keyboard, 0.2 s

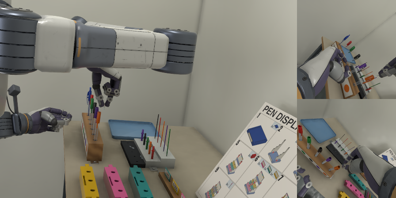R -93 289 1095, 4 100 -4, 88 -2 48, 0, tips 15 40 125, 16 57 126, 7 44 72, -10 40 65, -21 39 59. L -189 369 1143, 99 7 14, 14 0 -99, 3, tips 18 -34 106, 18 -61 108, 6 -43 74, -10 -40 66, -21 -40 59. Camera 1245, 3 23 97, 99 -13 0

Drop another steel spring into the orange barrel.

R> a7 f2 w2
